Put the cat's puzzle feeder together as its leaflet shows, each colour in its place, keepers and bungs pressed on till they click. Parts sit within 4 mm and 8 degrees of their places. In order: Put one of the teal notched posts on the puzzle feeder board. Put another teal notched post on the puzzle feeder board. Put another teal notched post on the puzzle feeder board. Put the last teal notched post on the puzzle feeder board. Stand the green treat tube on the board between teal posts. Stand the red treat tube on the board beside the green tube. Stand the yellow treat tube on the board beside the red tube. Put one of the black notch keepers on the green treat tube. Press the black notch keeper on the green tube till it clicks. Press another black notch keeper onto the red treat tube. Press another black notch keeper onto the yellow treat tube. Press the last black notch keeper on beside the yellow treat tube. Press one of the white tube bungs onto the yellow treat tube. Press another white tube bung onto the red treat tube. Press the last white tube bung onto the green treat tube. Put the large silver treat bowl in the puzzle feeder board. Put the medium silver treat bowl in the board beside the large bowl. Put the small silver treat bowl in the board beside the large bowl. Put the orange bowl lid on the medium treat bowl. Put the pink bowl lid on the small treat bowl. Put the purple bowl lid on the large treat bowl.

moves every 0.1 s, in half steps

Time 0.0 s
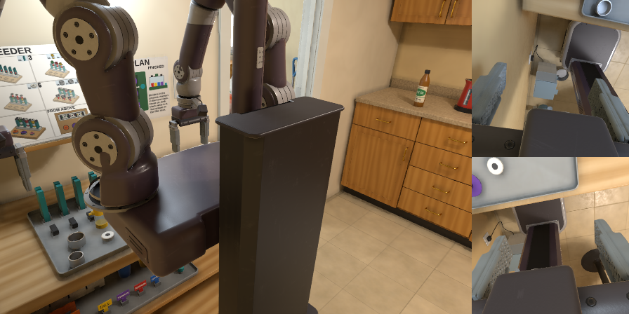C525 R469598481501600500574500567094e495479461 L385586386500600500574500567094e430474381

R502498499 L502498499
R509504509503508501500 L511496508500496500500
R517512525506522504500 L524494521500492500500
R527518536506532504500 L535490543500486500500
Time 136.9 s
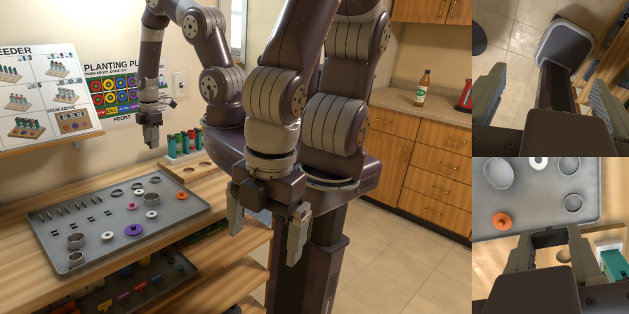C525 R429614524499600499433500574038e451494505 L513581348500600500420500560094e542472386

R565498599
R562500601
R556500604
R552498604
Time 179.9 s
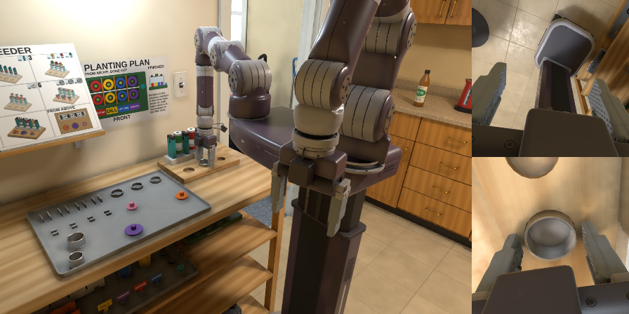C525 R472652566500600498432501574068e477526558 L532581365500600500420500560094e561473404

R492460484
R479468468
R468486449
R460496437
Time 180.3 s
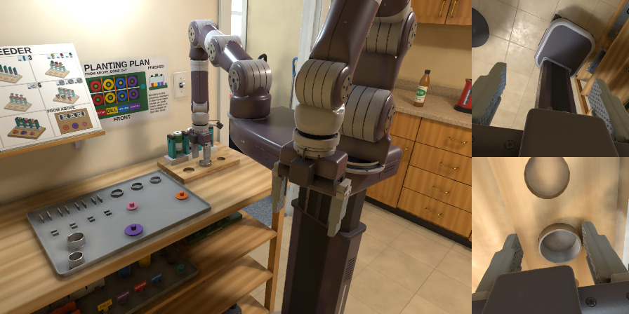C525 R468647560500600498432501574068e472521553 L532581365500600500420500560094e561473404

R451498424
R443496408499500503493
R438496394
R437494397501500502500
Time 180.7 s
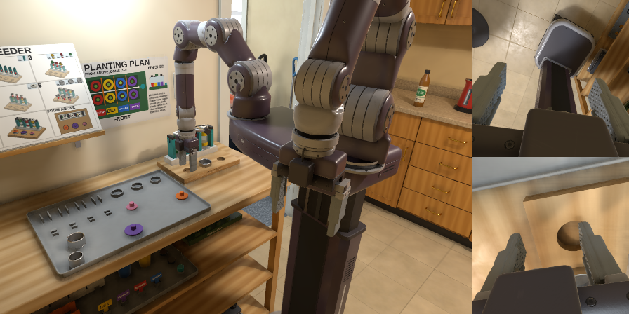C525 R455647539500600499433501574061e463520536 L532581365500600500420500560094e561473404

R437496404
R435496405
R435496405
R435496405
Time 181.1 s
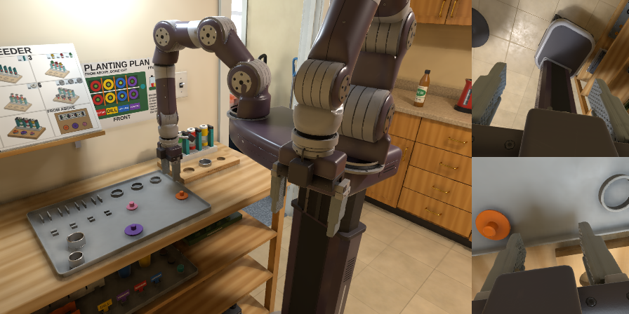C525 R443647522500600500433500574061e451520518 L532581365500600500420500560094e561473404

R435496405
R438496408
R452496430
R470496457
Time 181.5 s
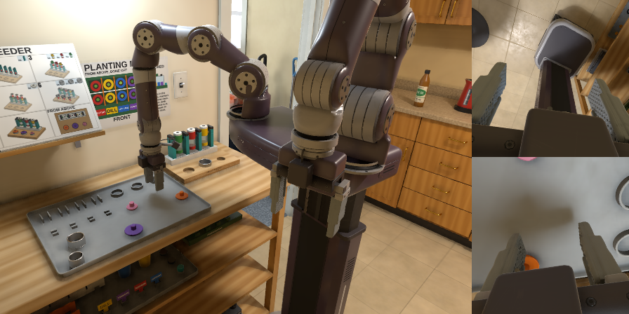C525 R432646504500600500433500574061e441520502 L532581365500600500420500560094e561473404

R477496471
R480496474
R482496473
R479496472498500501500
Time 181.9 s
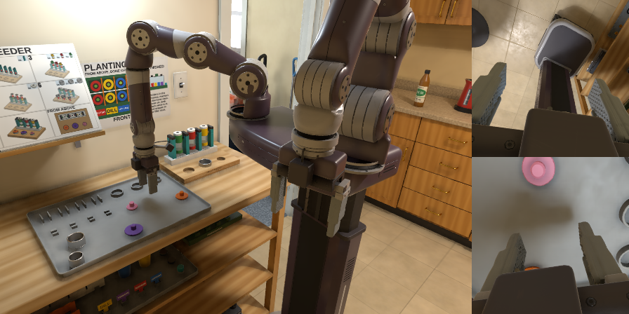C525 R427646497500600499433500574061e437520497 L532581365500600500420500560094e561473404

R478498469
R473498460
R468496453 Le500500500
R463494449
